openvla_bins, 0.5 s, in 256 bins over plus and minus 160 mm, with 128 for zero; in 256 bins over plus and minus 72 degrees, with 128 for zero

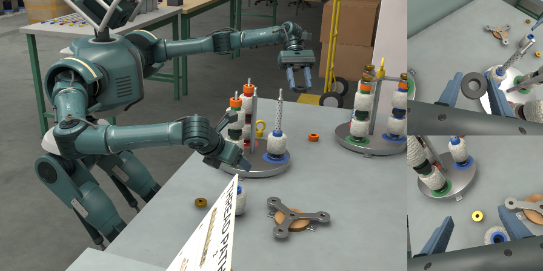R 78 69 1213, 45 37 81, 78 27 -56, 76. L 312 -161 1481, 8 92 -40, -99 4 -10, 43. Base. Camera 698, 0 -91 -41

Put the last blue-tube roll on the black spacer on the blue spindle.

132 156 109 128 121 125 177 78 117 53 128 149 138 77 128 128 128
